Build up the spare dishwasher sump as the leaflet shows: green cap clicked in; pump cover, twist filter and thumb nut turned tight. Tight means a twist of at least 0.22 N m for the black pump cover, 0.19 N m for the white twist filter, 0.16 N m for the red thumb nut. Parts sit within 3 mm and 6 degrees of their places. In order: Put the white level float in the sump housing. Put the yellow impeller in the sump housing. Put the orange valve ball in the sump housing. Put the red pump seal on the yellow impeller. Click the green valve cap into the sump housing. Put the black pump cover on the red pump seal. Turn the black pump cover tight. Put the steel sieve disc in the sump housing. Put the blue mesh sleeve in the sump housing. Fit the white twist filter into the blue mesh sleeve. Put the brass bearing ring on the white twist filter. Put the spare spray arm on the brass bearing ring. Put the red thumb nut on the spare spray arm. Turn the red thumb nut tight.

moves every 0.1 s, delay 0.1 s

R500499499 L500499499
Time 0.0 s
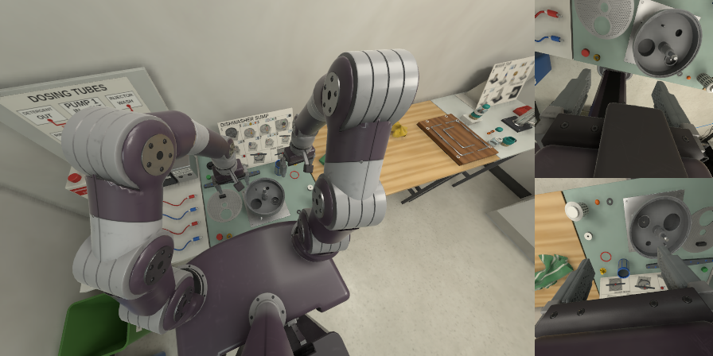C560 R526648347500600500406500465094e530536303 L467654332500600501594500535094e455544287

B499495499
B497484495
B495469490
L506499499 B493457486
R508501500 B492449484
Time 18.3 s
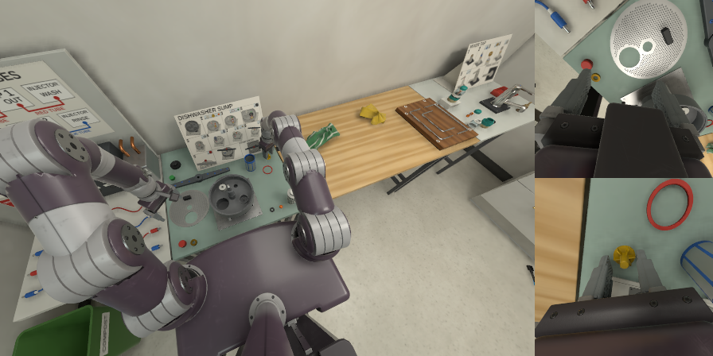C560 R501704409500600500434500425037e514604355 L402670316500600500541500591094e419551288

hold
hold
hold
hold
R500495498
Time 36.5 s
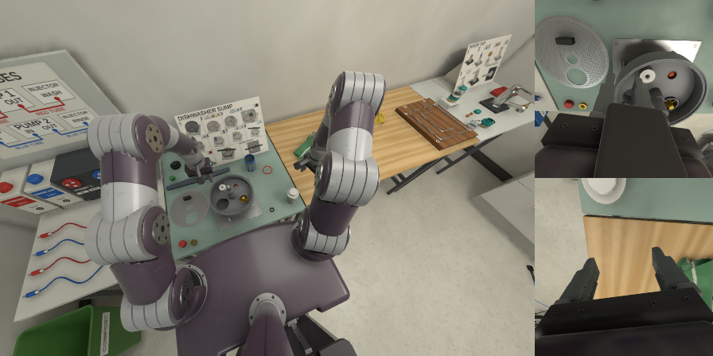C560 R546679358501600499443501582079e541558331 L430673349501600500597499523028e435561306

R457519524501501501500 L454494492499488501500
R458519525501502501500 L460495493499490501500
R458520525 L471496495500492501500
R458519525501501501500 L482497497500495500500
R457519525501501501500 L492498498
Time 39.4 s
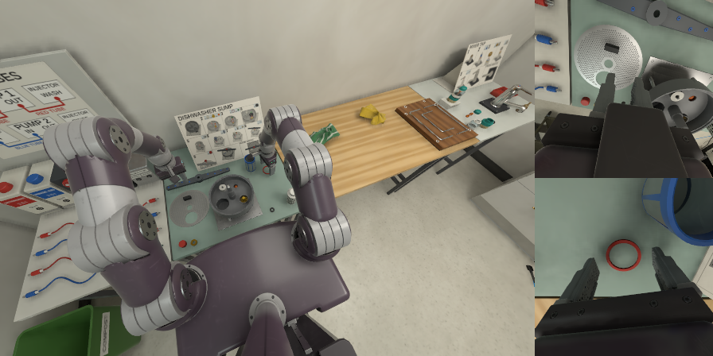C560 R500706387500600500447500585079e511591349 L406670346500600500590500545028e423561302

R500505499
R500505499
R500505499
R500505499
R500504499
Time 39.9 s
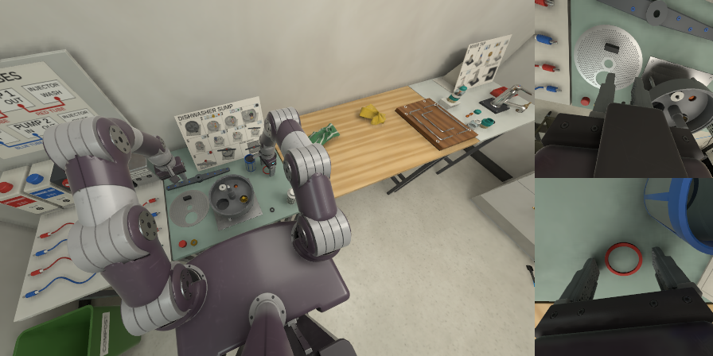C560 R500709387500600500447500585079e511593349 L406670346500600500590500545028e423561302

R501502499
R500499499
R501499499
hold
hold
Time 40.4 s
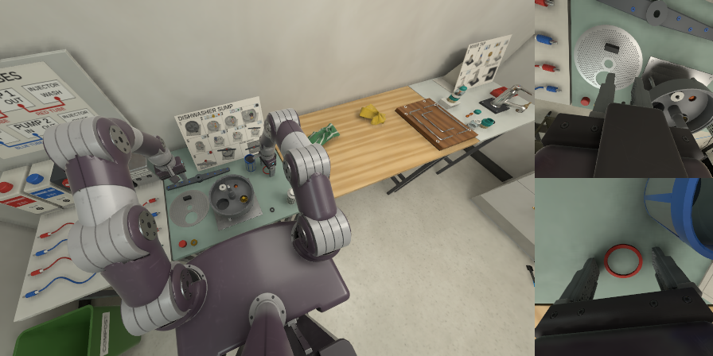C560 R500710387500600500447500585079e511594350 L406670346500600500590500545028e423561302

hold
hold
R500499499500500500460
R500499499500501500460
R500499499500501500475
hold
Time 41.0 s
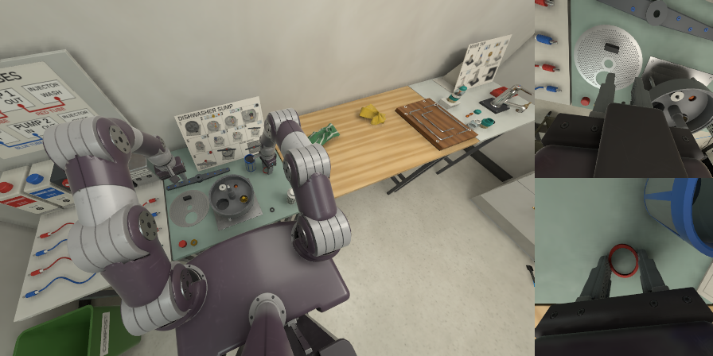C560 R500710387500600500448499585036e511594350 L406670346500600500590500545028e423561302

hold
hold
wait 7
R500493499
R500484498
R500470498
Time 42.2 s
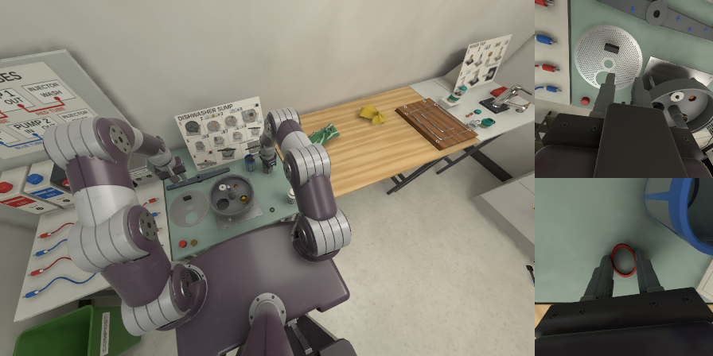C560 R500708387500600500448500585035e511593349 L406670346500600500590500545028e423561302

R499458496500501500500
R496451490500504500500
R492451482500507500500
R486457471499513500500
R480465462499517500500
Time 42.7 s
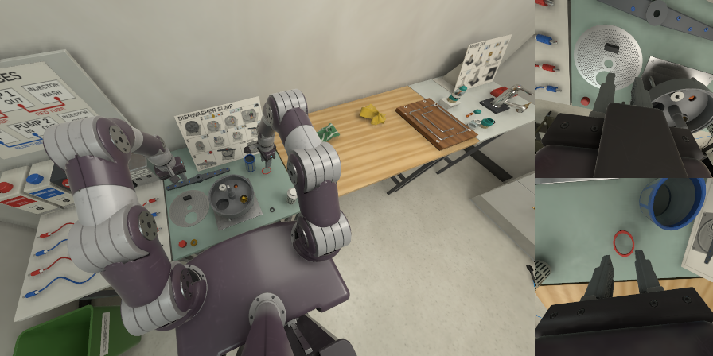C560 R497686382499600502454498589034e511575342 L406670346500600500590500545028e423561302

R477477455499520500500
R475486451499522500500
R475492450499523500500
R474494448499523500500
R475496449499523500500
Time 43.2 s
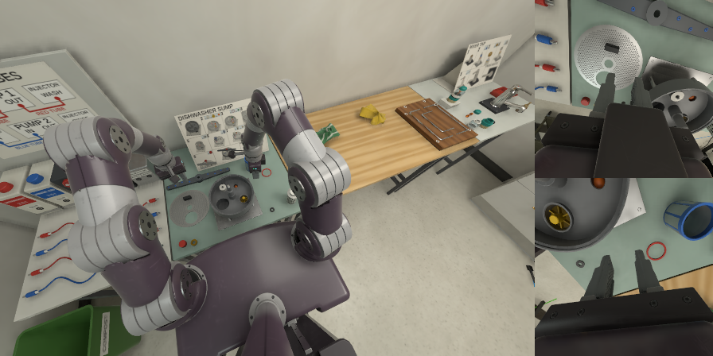C560 R484677358500600502491498600034e505561327 L406670346500600500590500545028e423561302

R475500449499523500500
R478509455499520501500
R482517462499516501500
R489518477499510501500
R496516490499505500500
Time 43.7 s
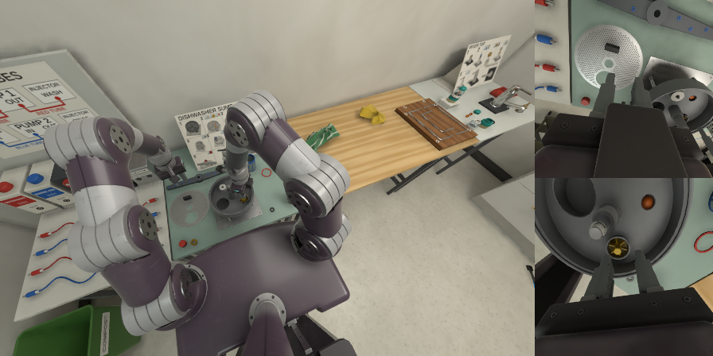C560 R473681336500600501525499597034e494559316 L406670346500600500590500545028e423561303

R500509497
R501503498
hold
hold
R500499499500500501540
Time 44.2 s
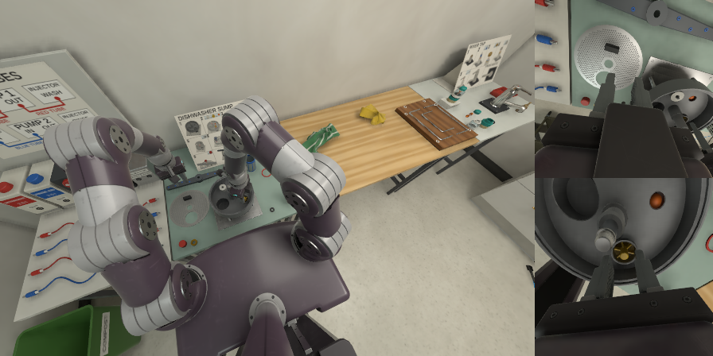C560 R472684335500600501528500596034e492562316 L406670346500600500590500545028e423561302

R500499500500500501540
R501500500500500500540
R501500499500500500512
R501499499
hold
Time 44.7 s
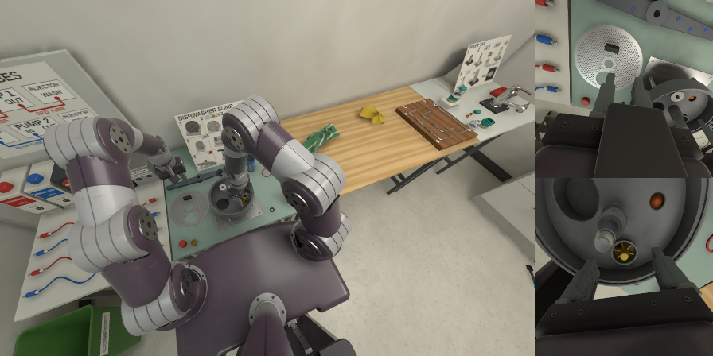C560 R472684335499600500528500596078e492562316 L406670346500600500590500545028e423561302

hold
hold
R501493500500499500500
R503487503500498500500
R509482514500494500500
R516482527500489500500
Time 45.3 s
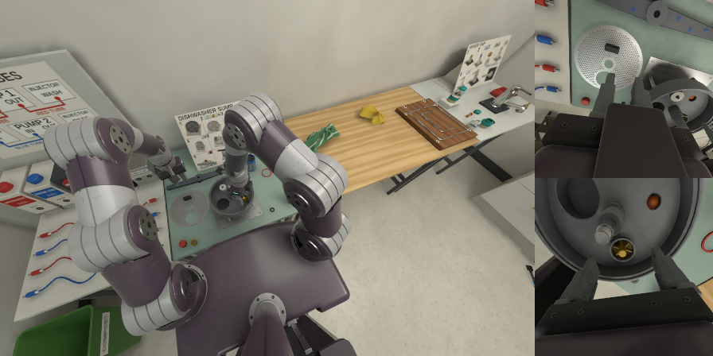C560 R473681336499600500526500597078e493560316 L406670346500600500590500545028e423561303

R522489539500484500500
R526498545500481500500
R527504547500480499500
R527507547500480499500
R526510547501480500500
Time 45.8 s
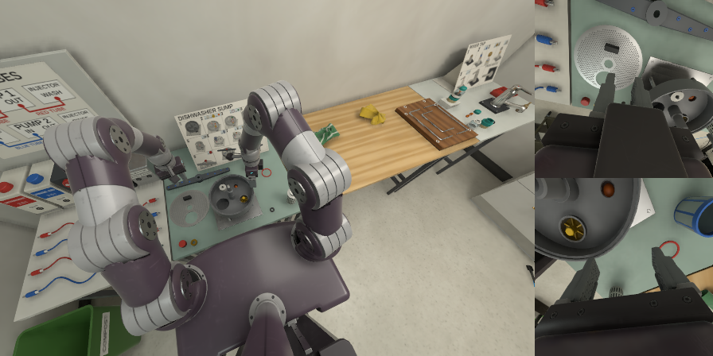C560 R485678358499600499495501600078e503560325 L406670346500600500590500545028e423561302

R526514545501481500500
R524522542501483500500
R521531536501485500500
R515538525501489499500
R509540515501493499500
